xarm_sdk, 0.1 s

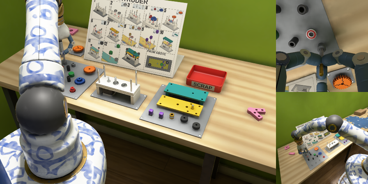R 595 289 47, 1 0 -100, 87 50 1, 2, tips 0 -9 132, 7 4 132, -9 5 132. Base. Camera -343 -363 694, 75 25 -62, 31 -95 -1
arm.set_servo_cartesian([595.3, 288.6, 47.5, 179.6, 0.1, 119.9])
arm.set_gripper_position(14)
arm.move_thumb(0.0, -9.2, 131.8)
arm.move_index(6.6, 4.2, 132.2)
arm.move_middle(-9.2, 5.1, 131.7)
base.move(0.0, 0.0, 0.0)

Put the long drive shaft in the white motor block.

arm.set_servo_cartesian([595.0, 288.4, 65.8, 179.5, 0.1, 119.9])
arm.set_gripper_position(28)
arm.move_thumb(0.0, 5.2, 120.5)
arm.move_index(-12.8, -7.3, 113.1)
arm.move_middle(10.5, -5.9, 113.5)
base.move(0.2, 0.0, 0.0)
